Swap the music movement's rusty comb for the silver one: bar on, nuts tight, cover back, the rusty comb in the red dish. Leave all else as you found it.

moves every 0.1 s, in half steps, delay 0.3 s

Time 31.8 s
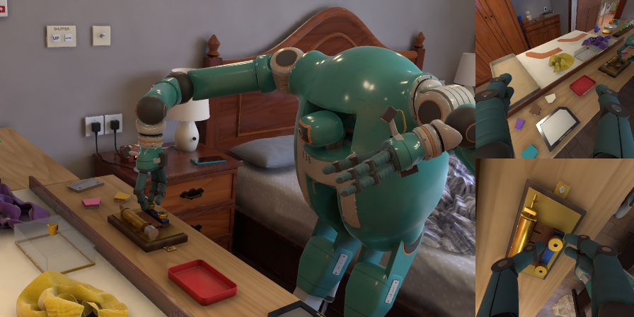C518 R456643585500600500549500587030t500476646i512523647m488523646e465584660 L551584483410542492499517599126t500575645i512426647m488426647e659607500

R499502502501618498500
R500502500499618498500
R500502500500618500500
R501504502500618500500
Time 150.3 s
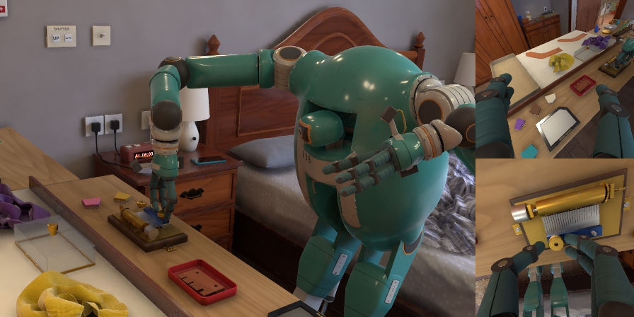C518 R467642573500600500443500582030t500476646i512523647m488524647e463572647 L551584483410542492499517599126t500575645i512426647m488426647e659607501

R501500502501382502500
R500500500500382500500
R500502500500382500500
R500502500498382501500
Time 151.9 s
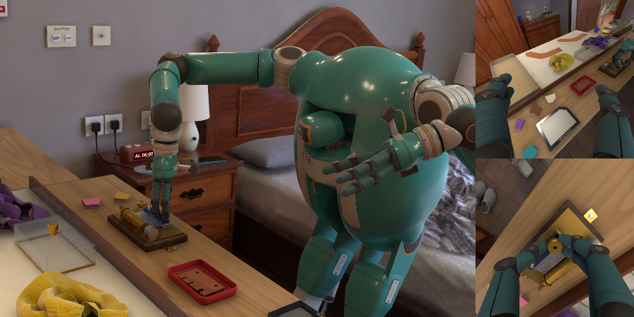C518 R467643574500600500486500401019t500480645i512514647m488518647e462569647 L551584483410542492499517599126t500575645i512426647m488426647e659607500

R502500499500618500500t500511496
R502500501500618500500t500512496i500491497e500498500
R502500501499618498500t500513495i500490496m500486495
R502500501501618498500t500514494i500488495m500484494
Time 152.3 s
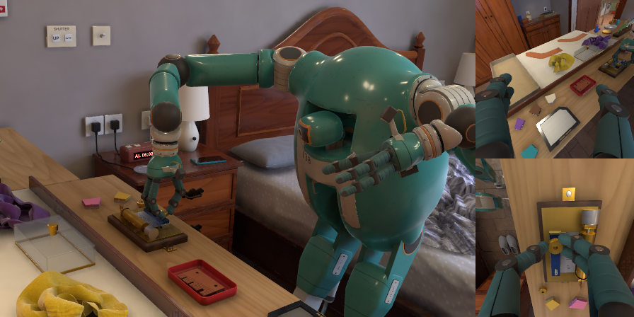C518 R467643573500600500423500436015t500483645i512513646m488517647e462570647 L551584483410542492499517599126t500575645i512426647m488426647e659607500

R502500501501618498500t500515494
R502500501499618498500
R502500501499618498500
R504500501499618498500
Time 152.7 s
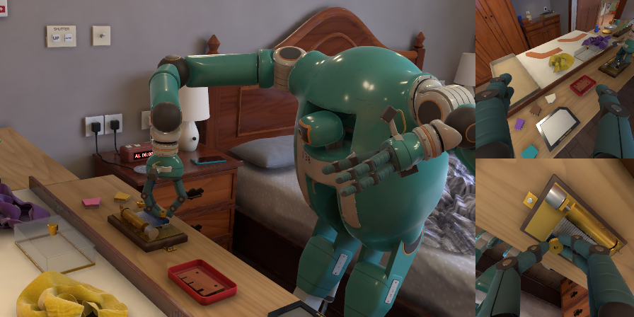C518 R466643573500600500405500531015t500483645i512513646m488517647e462571647 L551584483410542492499517599126t500575645i512426647m488426647e659607500

R504500501499618498500
R504500501499618498500e500502500
R506500500499618496500
R506500498499616496500
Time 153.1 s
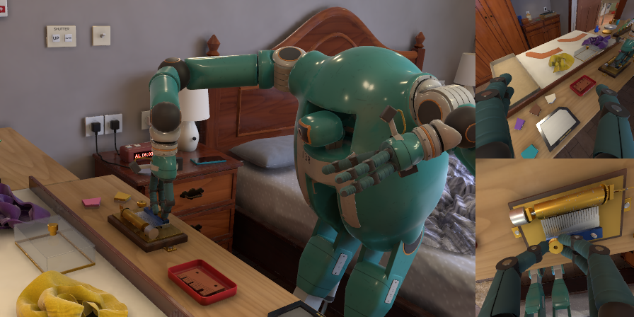C518 R466643573499600500465500594014t500483645i512513646m488517647e462573647 L551584483410542492499517599126t500575645i512426647m488426647e659607500

R506500498499616498500
R506500498499618498500
R505500496499618498500
R503500497499618498500
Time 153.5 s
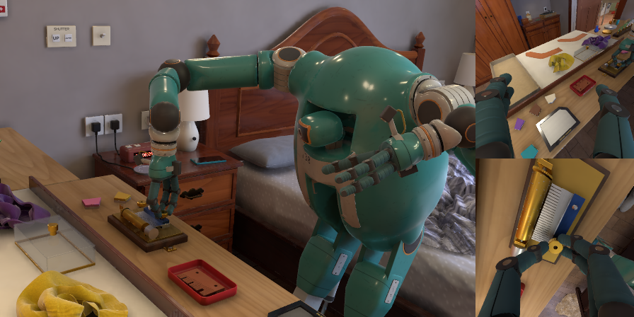C518 R466643573500600500551500586014t500483645i512513646m488516647e463574647 L551584483410542492499517599126t500575645i512426647m488426647e659608500

R503500497499618498500e502502499
R503500497499616498500
R503500497499618498500
R501500498499618498500t500513495i500491497m500488496
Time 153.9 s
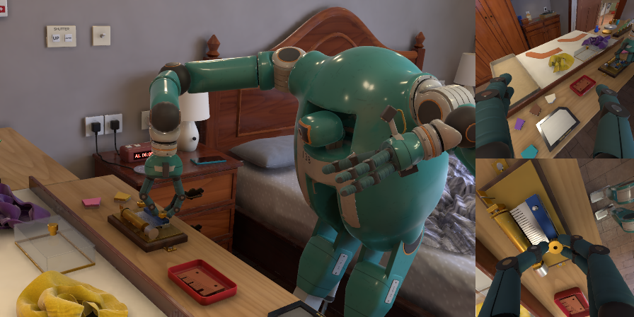C518 R466643574500600500599500514014t500483645i512513646m488516647e463576648 L551583483410542492499517599126t500575645i512426647m488426647e659607500

R501500498499618498500t500505498i500497499m500495499
R501500498500612500500t500499500i500501500m500501500
R499502498500572500500t500498500i500502500m500502500
R499502498500528500500t500497500i500503500m500503500
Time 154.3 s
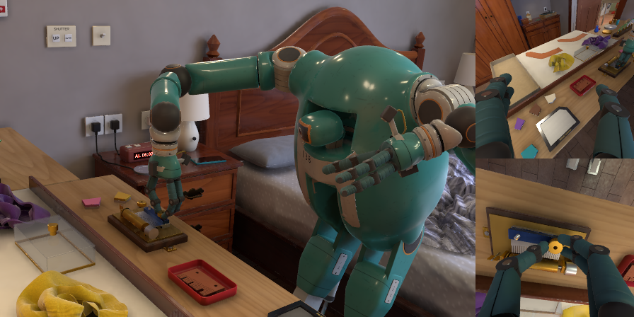C518 R466643574500600500573500432015t500483645i512513646m488516647e463577648 L551584483410542492499517599126t500575645i512426647m488426647e659607501

Rt500496500i500504500m500504500
R500500500t500495500i500509500m500505500
hold
R500498500500494500500t500498500i500505500
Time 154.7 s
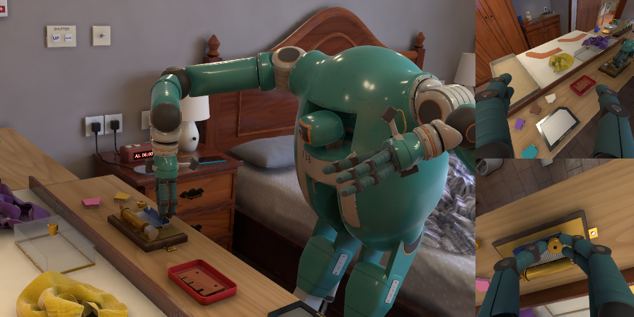C518 R467643574500600500537500407020t500479645i512515646m488519647e464579648 L551584483410542492499517599126t500575645i512426647m488426647e659607501

R500498500500454500500
R498496501500408500500
R498496499500388500500
R499496498499384502500e498482499
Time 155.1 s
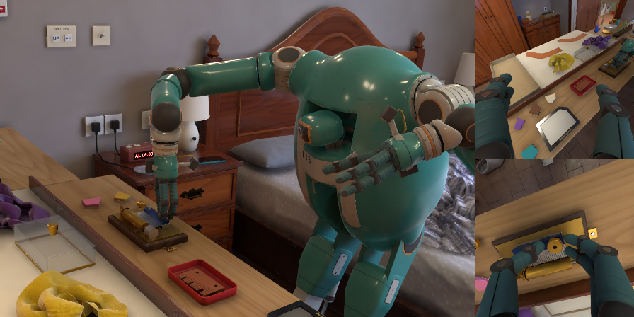C518 R467643574500600500543500410030t500475645i512523646m488523647e463579648 L551584483410542492499517599126t500575645i512426647m488426647e659607501

R499496498499382502500
R499496498501382502500
R502500499500382500500
R501498498500382500500
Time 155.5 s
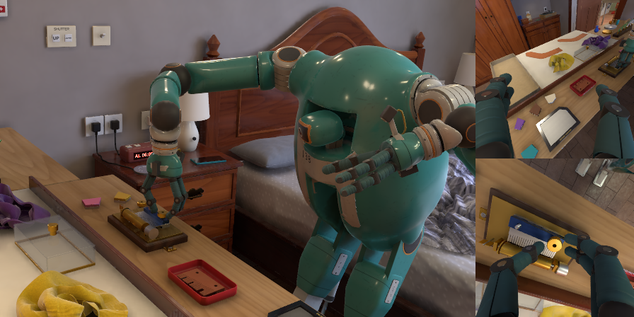C518 R466642573500600500596500472030t500475645i512523646m488523647e463576648 L551583483410542492499517599126t500575645i512426647m488426647e659607501

R499500498501382502500
R502500499499382502500
R502500499498382501500
R502500499501384502500
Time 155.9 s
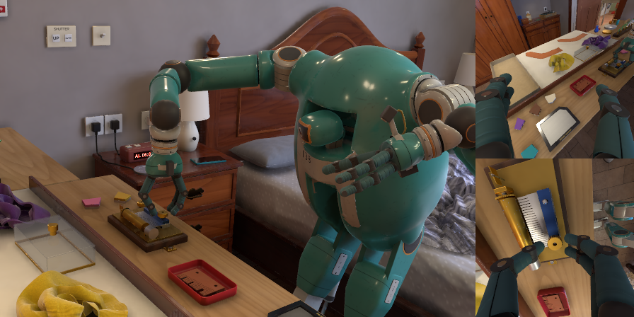C518 R466642573500600500582500557030t500475645i512523646m488523647e463574647 L551584483410542492499517599126t500575645i512426647m488426647e659607501

R502500499501382502500
R502500499500382500500e498488499
R500500500500382500500
R500500500499382502500
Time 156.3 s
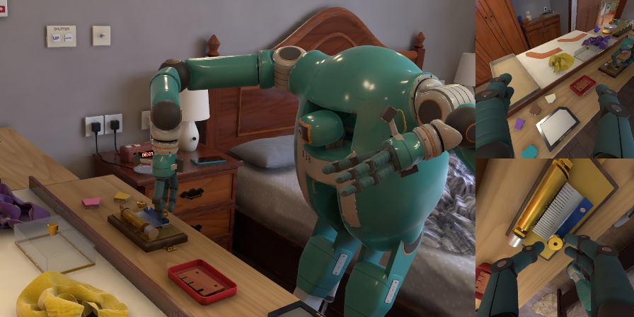C518 R467642573500600500507500600030t500475645i512523646m488523647e463573647 L551584483410542492499517599126t500575645i512426647m488426647e659607501

R501498502499382502500
R501500502501382502500
R501500502500382500500
R501500502500382500500
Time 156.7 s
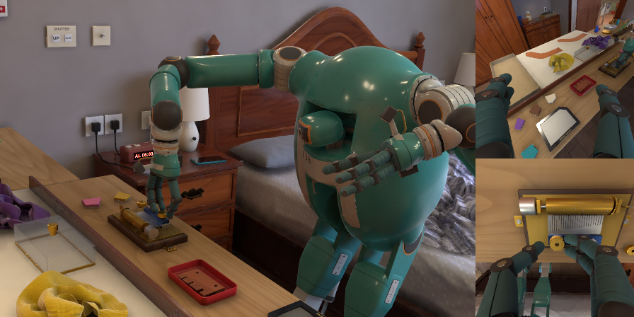C518 R467642573500600500426500568030t500475645i512523646m488523647e462571647 L551584483410542492499517599126t500575645i512426647m488426647e659607500

R499500502501384502500
R500502500501382502500e499490498
R500504500500382500500
R498502501498382501500t500503500i500497500m500496500
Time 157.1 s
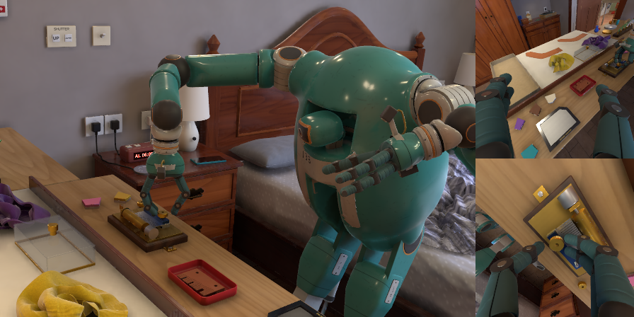C518 R467642573500600500401500485030t500475645i512523646m488523647e462571647 L551584483410542492499517599126t500575645i512426647m488426647e659607500

R499504502498382501500t500505500i500496500m500494500
R499504502501388502500
R500502500501428502500t500505500i500496500m500494499
R499500498500474500500t500505500i500496500m500494499
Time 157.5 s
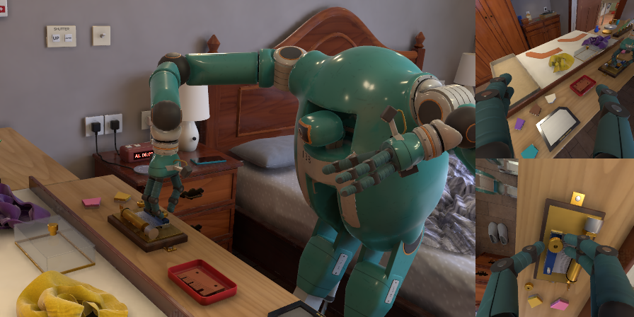C518 R467643574500600499450500413028t500476645i512522646m488522647e462569647 L551584483410542492499517599126t500575645i512426647m488426647e659607500

Rt500505500i500496500m500499499
R502500499500500500500t500499500i500496500
R502500499500506500500i500496501
R502500499500544500500t500504498i500499499m500497499
